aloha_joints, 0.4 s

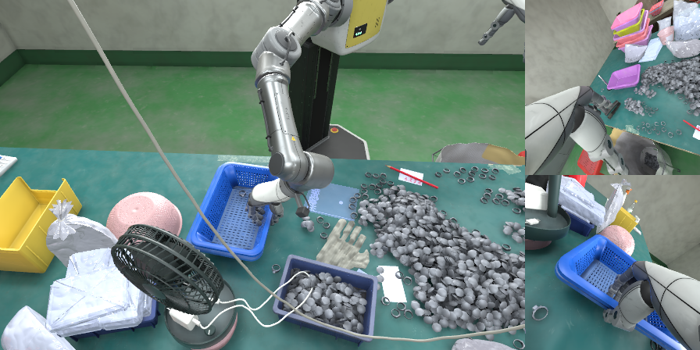R joints 65 84 -95 44 -94 89 -62, 452 -802 822, -1 0 -100, -81 -59 1, 16, tips 16 34 133, 25 65 135, 6 66 135, -11 65 131. L joints 107 31 -65 80 -107 93 -110, 621 -91 1122, 0 0 -100, -100 0 0, 104, tips 9 10 133, 25 -112 135, 6 -113 135, -11 -113 131. Torso joints 622. Camera 857 -1126 1559, -53 42 -73, 65 76 -3
[1.876, 0.533, -1.138, 1.388, -1.873, 1.617, -1.915, 1.00, 0.009, 0.010, 0.133, 0.025, -0.112, 0.135, 0.006, -0.113, 0.135, -0.011, -0.113, 0.131, 1.141, 1.468, -1.656, 0.769, -1.639, 1.552, -1.078, 0.15, 0.016, 0.034, 0.133, 0.025, 0.065, 0.135, 0.006, 0.066, 0.135, -0.011, 0.065, 0.131, 0.622]

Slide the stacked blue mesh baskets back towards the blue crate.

[1.877, 0.533, -1.138, 1.389, -1.872, 1.619, -1.915, 1.00, 0.009, 0.010, 0.133, 0.025, -0.112, 0.135, 0.006, -0.113, 0.135, -0.011, -0.113, 0.131, 1.136, 1.344, -1.642, 0.534, -1.592, 1.644, -1.045, 0.01, 0.015, 0.048, 0.129, 0.024, 0.057, 0.132, 0.006, 0.063, 0.133, -0.011, 0.062, 0.130, 0.622]
